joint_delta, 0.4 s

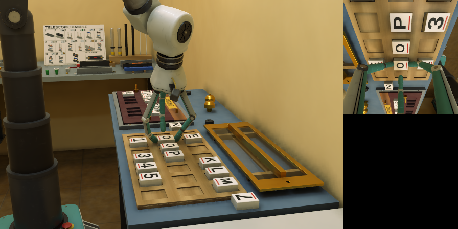R joints 46 84 -94 115 78 -37 -111, 334 -395 26, 5 31 -95, -77 61 16, 44, tips 0 -29 199, 25 16 199, -23 13 199. Torso joints 524. Base. Camera 26 -1263 360, 34 90 -29, 94 -35 0

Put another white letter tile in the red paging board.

R509516509521505484503481t500505499i495494499m505497500
